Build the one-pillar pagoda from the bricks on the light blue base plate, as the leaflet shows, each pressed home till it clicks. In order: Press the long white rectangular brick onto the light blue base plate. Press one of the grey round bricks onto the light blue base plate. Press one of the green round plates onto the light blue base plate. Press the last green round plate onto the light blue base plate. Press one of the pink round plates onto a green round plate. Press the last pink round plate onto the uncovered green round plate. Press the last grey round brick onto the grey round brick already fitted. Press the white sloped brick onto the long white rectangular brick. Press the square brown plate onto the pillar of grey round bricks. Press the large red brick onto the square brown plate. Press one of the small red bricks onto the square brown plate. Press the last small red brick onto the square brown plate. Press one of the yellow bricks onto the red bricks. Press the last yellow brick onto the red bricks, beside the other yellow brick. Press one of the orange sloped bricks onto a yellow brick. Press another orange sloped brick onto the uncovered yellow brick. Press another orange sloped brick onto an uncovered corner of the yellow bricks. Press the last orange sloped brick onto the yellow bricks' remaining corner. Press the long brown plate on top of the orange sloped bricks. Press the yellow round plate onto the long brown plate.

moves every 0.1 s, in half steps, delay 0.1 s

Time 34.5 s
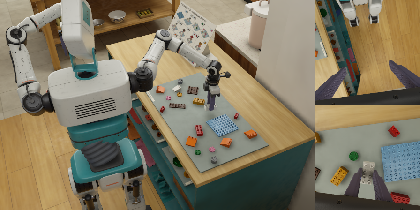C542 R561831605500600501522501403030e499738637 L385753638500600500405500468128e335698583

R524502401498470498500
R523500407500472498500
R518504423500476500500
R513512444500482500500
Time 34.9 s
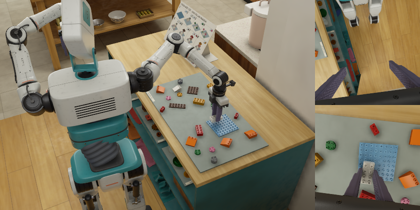C542 R566832584500600501542501409030e513740631 L385753638500600500405500468128e335698583

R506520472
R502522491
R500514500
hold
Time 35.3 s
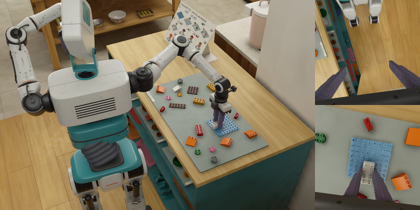C542 R567836581500600501545501411030e516741629 L385753638500600500405500468128e335698583

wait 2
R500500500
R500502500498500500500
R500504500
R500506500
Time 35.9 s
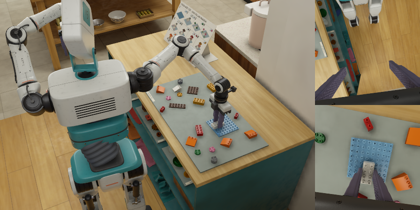C542 R567836581500600500545500411030e516741629 L385753638500600500405500468128e335698583

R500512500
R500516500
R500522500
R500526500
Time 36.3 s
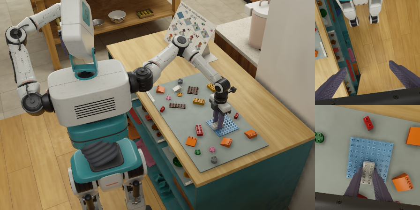C542 R567837581500600500545500411030e516741629 L385753638500600500405500468128e335698583

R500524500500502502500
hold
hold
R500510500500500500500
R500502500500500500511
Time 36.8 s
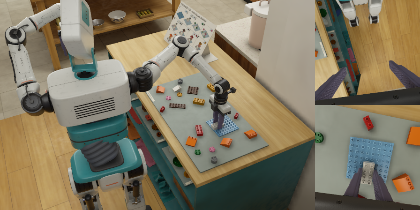C542 R567838581500600500545500411030e517742628 L385754638500600500405500468128e335698583

R500500500
hold
hold
hold
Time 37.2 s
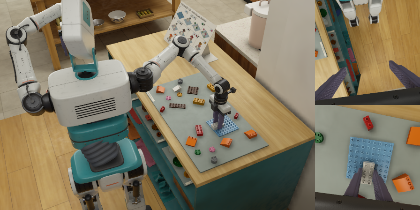C542 R567838581500600500545500411041e516741629 L385753638500600500405500468128e335698583

hold
R500496500
R500480500
R499464494500502500504
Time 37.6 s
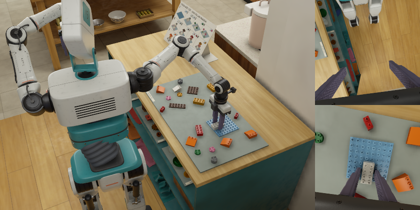C542 R567837580500600500545500411041e516741629 L385753638500600500405500468128e335698583

R494456471
R489458447500504502500
R486474425500506502500
R485494409500508500500
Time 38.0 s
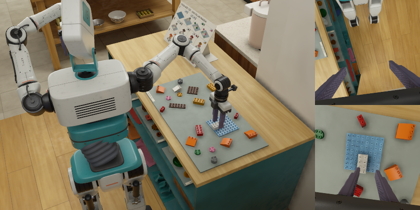C542 R564827570500600500543500410045e520740626 L385753638500600500405500468128e335698583

R484506403500508500500
R484508403500506500500
R482508404500506500500
R482508404498508500500
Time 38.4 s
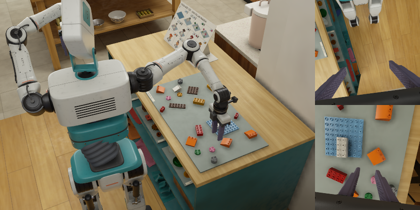C542 R561829548500600501538501407045e532741614 L385753638500600500405500468128e335698583

R483508408498508500500
R484506415500506500500
R487506429500504500500
R490506443498504498500
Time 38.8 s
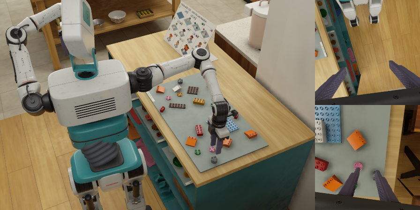C542 R557830529500600501533501406045e542744600 L385753638500600500405500468128e335698583

R493504458
R496502472500502500500
R497502486
hold
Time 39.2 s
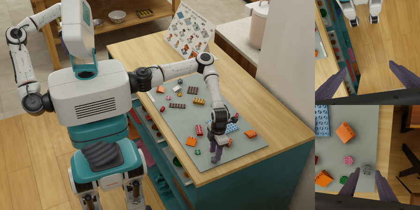C542 R556831522500600501532501405045e545745594 L385753638500600500405500468128e335698583

hold
hold
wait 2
R500500502
hold
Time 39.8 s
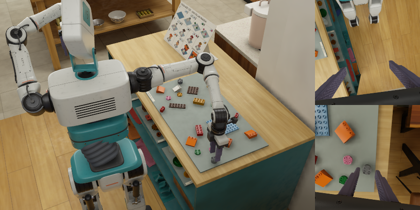C542 R556831523500600500531500405045e544745594 L385753638500600500405500468128e335698583

hold
hold
R500512500
R500526502
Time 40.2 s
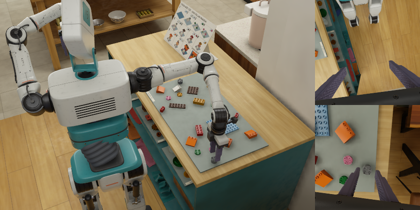C542 R556832523500600500531500405045e544745594 L385753638500600500405500468128e335698583

R498530502500502500500
R498526500
R500520500
R500514500
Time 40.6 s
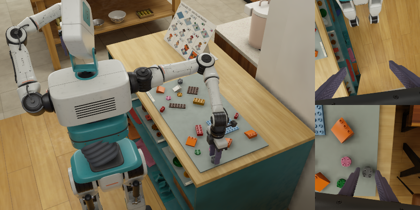C542 R556837523500600500531500405045e545745593 L385753638500600500405500468128e335698583

R500508500
hold
hold
R500498500500500500460
R500500500500500500460
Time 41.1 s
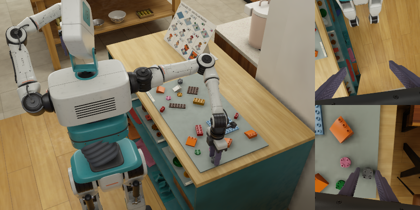C542 R556839523500600500531500405045e545745592 L385753638500600500405500468128e335698583

R500500500498500500460
R500500500
R500500500500500500500
R500500500500500500490
R500496500500500500490
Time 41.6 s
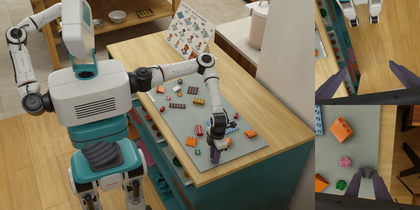C542 R556839523500600500531500405030e545745593 L385753638500600500405500468128e335698583

R501482506500500500490
R505468515
R515468540500496500500
R524474564502494500500
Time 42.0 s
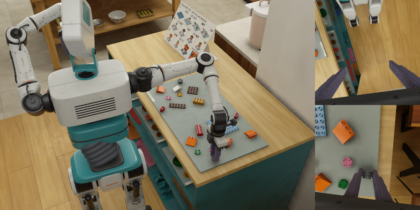C542 R556835525500600499531499405030e544744595 L385753638500600500405500468128e335698583

R529482580500494500500
R531490589500494500500
R532494593500494500500e456496562
R532494593502494502500
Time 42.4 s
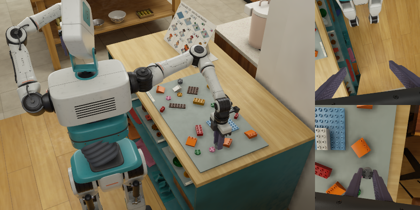C542 R563831544500600499536499407030e533742613 L385753638500600500405500468128e335698583

R532494591502492502500
R532494591502492500500
R534492593500494498500
R534494591500494500500
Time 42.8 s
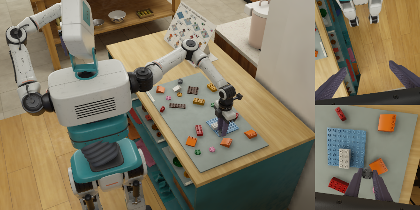C542 R571829565500600500541500409030e524740622 L385753638500600500405500468128e335698583

R531498588502494500500
R529504580502494500500
R521516561
R514528536500496500500
